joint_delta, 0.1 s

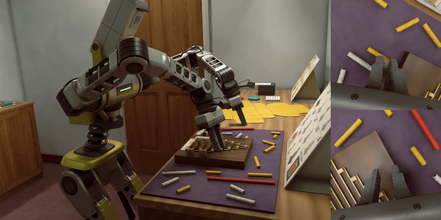R joints 121 8 -126 95 -81 60 93, 492 -34 81, 33 -8 -94, -23 -97 0, 21. L joints 115 44 -119 101 -94 69 73, 521 231 93, 33 10 -94, 28 -96 0, 12. Torso joints 363. Base. Camera 774 -1024 457, -42 88 -23, 90 42 -6

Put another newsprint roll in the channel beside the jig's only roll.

R487564479472492513481500 L522481497590493495549498 B500500500
